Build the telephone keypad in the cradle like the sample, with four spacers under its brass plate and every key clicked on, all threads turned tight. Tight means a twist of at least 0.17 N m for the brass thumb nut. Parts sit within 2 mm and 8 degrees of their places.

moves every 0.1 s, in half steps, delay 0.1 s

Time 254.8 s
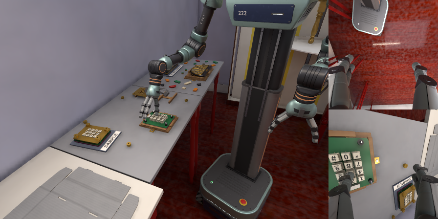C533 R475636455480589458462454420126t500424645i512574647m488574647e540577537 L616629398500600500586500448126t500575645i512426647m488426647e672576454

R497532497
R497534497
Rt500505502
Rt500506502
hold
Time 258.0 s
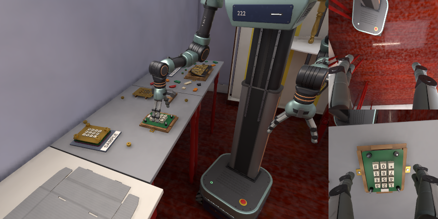C533 R489640466500600499457499410126t500425645i512574647m488574647e543580524 L615629398500600500586500448126t500575645i512426647m488426647e672576454

R478492571
R469492593
R463496609
R462498614
R461498618
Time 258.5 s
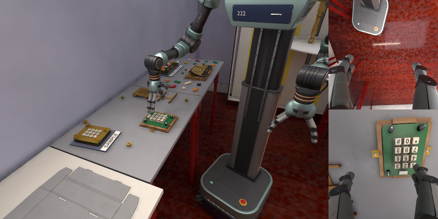C533 R481639489500600499457499410126t500425645i512574647m488574647e535572546 L615629398500600500586500448126t500575645i512426647m488426647e672576453

R462498616
R462498614
R462498614
R462500614
R460500616
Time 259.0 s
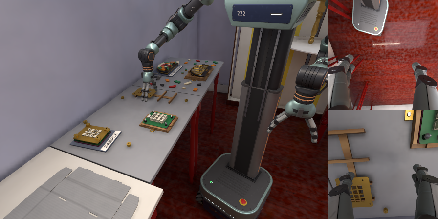C533 R470639522500600499457499410126t500425645i512574647m488574647e521547571 L615629398500600500586500448126t500575645i512426647m488426647e672576453

R462500612
R467500603
R470504590
R476508572502498500500
R487512548
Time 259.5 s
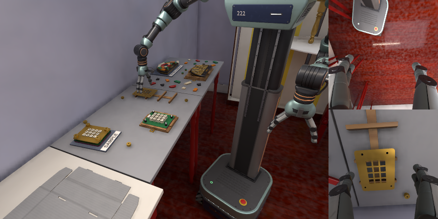C533 R460640550500600499457499410126t500425645i512574647m488574647e513528577 L615629398500600500586500449126t500575645i512426647m488426647e672576453

R495512523
R500510508
R503508503
R502504498
hold
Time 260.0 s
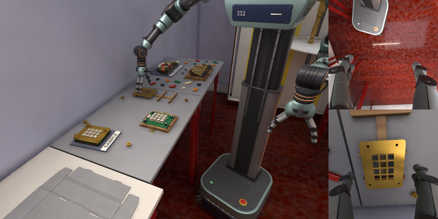C533 R458643555500600499458499409126t500425645i512574647m488574647e515533576 L615629398500600500586500448126t500575645i512426647m488426647e672576453

hold
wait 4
R502496498
hold
hold
hold
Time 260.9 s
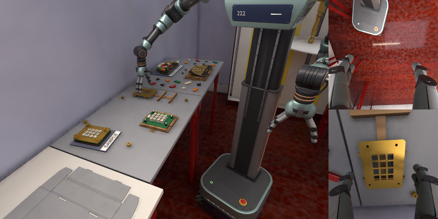C533 R458643555500600499458500409126t500425645i512574647m488574647e515533576 L615629398500600500586500448126t500575645i512426647m488426647e672576453

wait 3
R502502500
R504508499
R502516498
R502524500
R502526500
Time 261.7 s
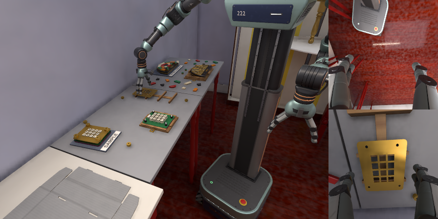C533 R458646555500600499458499409126t500425645i512574647m488574647e516537575 L615629398500600500586500448126t500575645i512426647m488426647e672576453

R502524498500502502500
R502518498
R502512498500500500500
hold
hold
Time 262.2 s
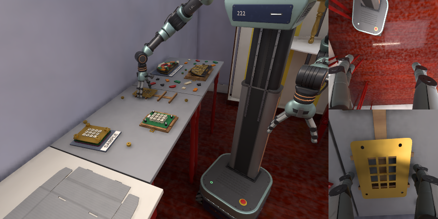C533 R458652554500600499457499410126t500425645i512574647m488574647e519545571 L615629398500600500586500448126t500575645i512426647m488426647e672576453

R502498500
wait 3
Rt500509500i500491500m500492500
Rt500512500i500488500m500488500
Rt500512500
Rt500509499i500490499m500490499
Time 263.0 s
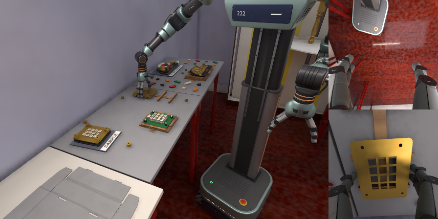C533 R458652555500600499457499410114t500434646i512565647m488565647e519545571 L615629398500600500586500448126t500575645i512426647m488426647e672576454

Rt500499501i500500501m500500501
Rt500504503i500496502m500496502
Rt500511504i500493503m500492503
Rt500513503i500491502m500491502
Rt500514502i500489501m500489501
hold
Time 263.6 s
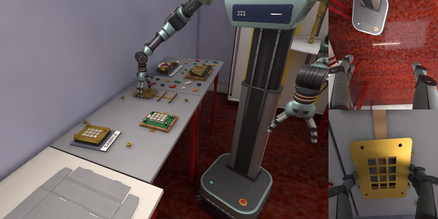C533 R458652555500600499457499410111t500435647i512563647m488563647e519545571 L615629398500600500586500448126t500575645i512426647m488426647e672576453

hold
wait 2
R502486500
R502474498
R504458491
R510444476
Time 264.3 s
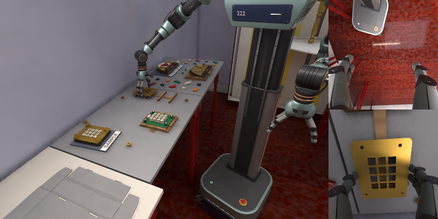C533 R458649554500600499457499410111t500435646i512563647m488563647e518542573 L615629398500600500586500448126t500575645i512426647m488426647e672576454

R518446447
R528462420
R533474397
R536486385
R537492383
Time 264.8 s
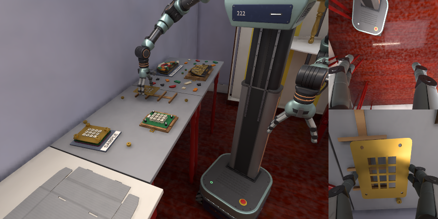C533 R464639535500600499457499410111t500435646i512563647m488563647e515533576 L615629398500600500586500448126t500575645i512426647m488426647e672576453

R537494383
R537496381
R537496381
R537494383
R537494383
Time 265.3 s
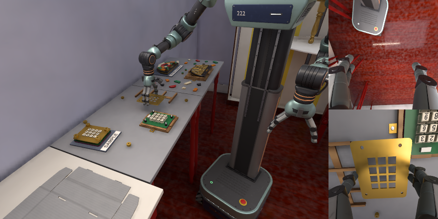C533 R475639499500600499457499410111t500435646i512563647m488563647e527564557 L615629398500600500586500448126t500575645i512426647m488426647e672576454

R537496383
R535496391
R530496410
R526500428
R516506454
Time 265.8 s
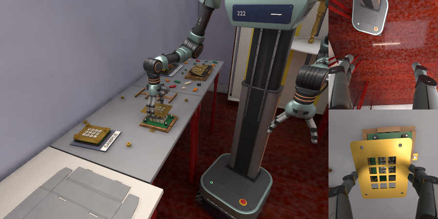C533 R483639473500600499457499410111t500435646i512563647m488563647e536577534 L615629398500600500586500448126t500575645i512426647m488426647e672576454

R510508476
R504508493
R502504498
hold
R502498500
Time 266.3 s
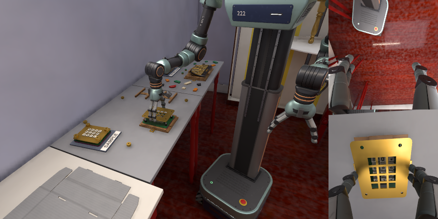C533 R484641468500600499457499410111t500435646i512563647m488563647e540579526 L615629398500600500586500448126t500575645i512426647m488426647e672576454

hold
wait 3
R502496502
R501496504
hold
hold
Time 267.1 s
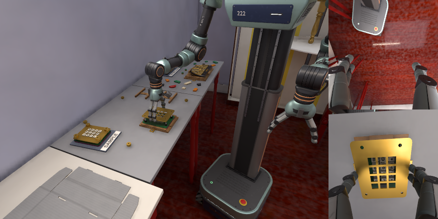C533 R484642468500600499457499410111t500435646i512563647m488563647e539579526 L615629398500600500586500448126t500575645i512426647m488426647e672576454

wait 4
R502502498
R502508498
R502510498
R502510500
R502510500
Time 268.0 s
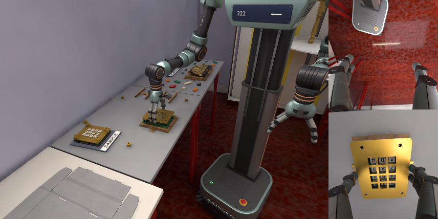C533 R484645468500600499457499410111t500435646i512563647m488563647e540579525 L615629398500600500586500448126t500575645i512426647m488426647e672576454

R502510500
R502510500
R502510500
R502506500
R502504500
